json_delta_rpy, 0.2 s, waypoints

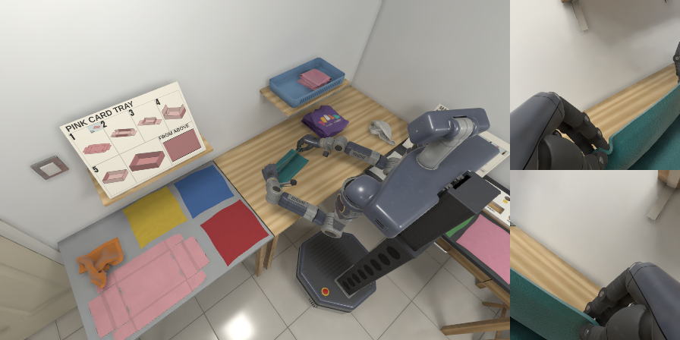R 581 -14 86, 36 37 -85, 81 34 49, 0, tips 17 39 125, 23 52 126, 5 49 127, -13 47 122, -28 49 109. L 521 202 93, 34 -47 -81, -86 20 -47, 0, tips 15 -44 123, 21 -56 126, 4 -55 124, -13 -50 122, -28 -53 109. Base. Camera -76 751 1225, 48 -33 -81, -55 -84 2

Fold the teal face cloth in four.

{"right": {"position": {"x": -11.0, "y": -2.2, "z": -11.0}, "rotation": {"roll": 0.6, "pitch": -2.9, "yaw": 0.5}, "thumb": {"thumb_x": 0.8, "thumb_y": 20.9, "thumb_z": -8.3}, "index": {"index_x": -2.4, "index_y": -12.6, "index_z": -5.1}, "middle": {"middle_x": 0.2, "middle_y": -7.8, "middle_z": -4.0}, "ring": {"ring_x": 0.0, "ring_y": 0.2, "ring_z": 0.0}, "little": {"little_x": 0.1, "little_y": 0.0, "little_z": 0.0}}, "left": {"position": {"x": -12.9, "y": -3.5, "z": -13.4}, "rotation": {"roll": 1.5, "pitch": -4.2, "yaw": -1.1}, "thumb": {"thumb_x": 1.2, "thumb_y": -13.3, "thumb_z": -5.6}, "index": {"index_x": -0.8, "index_y": 9.8, "index_z": -3.4}, "middle": {"middle_x": 0.3, "middle_y": 3.0, "middle_z": -1.2}, "ring": {"ring_x": 0.0, "ring_y": -0.4, "ring_z": 0.0}, "little": {"little_x": 0.1, "little_y": 0.0, "little_z": 0.0}}, "base": {"forward": -0.1, "left": 0.0, "turn_left": 0.0}}
